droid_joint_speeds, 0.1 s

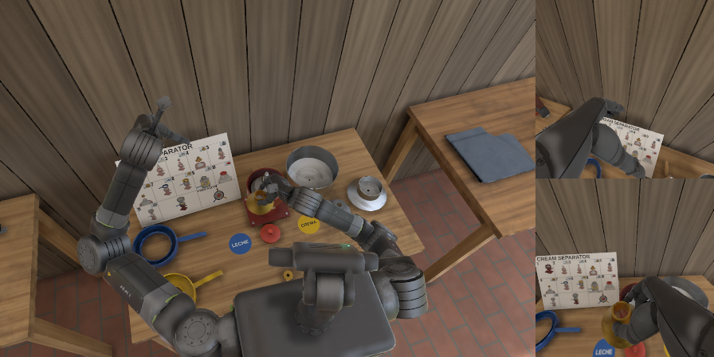R joints 38 20 -45 127 19 -91 87, 431 6 1058, 14 59 -80, 97 -24 -1, 21, tips 15 21 124, 15 68 125, 7 46 63, -10 42 56, -22 42 51. L joints 80 40 -31 107 50 -108 90, 520 232 1336, 41 -49 -77, -76 -64 0, 96, tips 15 12 123, 21 -106 124, 4 -106 125, -13 -107 122, -28 -104 102. Torso joints 378. Base. Camera -122 126 2040, 52 -13 -84, -23 -97 1

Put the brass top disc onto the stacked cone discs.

[0.21, -0.02, 0.22, -0.50, -0.02, 0.11, -0.06, 0.94, 0.000, 0.000, 0.000, 0.000, 0.000, 0.000, 0.000, 0.000, 0.000, 0.000, 0.000, 0.000, 0.000, 0.000, 0.000, 0.00, 0.00, 0.00, 0.00, 0.00, 0.00, 0.00, 0.00, 0.000, 0.000, 0.000, 0.000, 0.000, 0.000, 0.000, 0.000, 0.000, 0.000, 0.000, 0.000, 0.000, 0.000, 0.000, 0.000, 0.000, 0.000, 0.00]
